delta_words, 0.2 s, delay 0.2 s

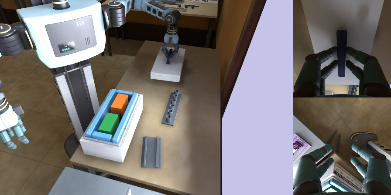R -435 545 410, 0 100 0, -55 0 83, 41, tips 19 -29 131, 19 29 131, -19 29 131, -19 -29 131. L 144 611 1092, 0 100 0, 97 0 -25, 13, tips 18 14 130, 19 -15 131, -19 -15 131, -19 14 131. Base. Camera 735, 0 66 75, 100 0 0

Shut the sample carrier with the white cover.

R right 0 tipaway 0i500500500m500500500r500500500 L left 5 up 96 near 59 tipaway 0 close 13t500469481i500544464m500547460r500456464 B500500500
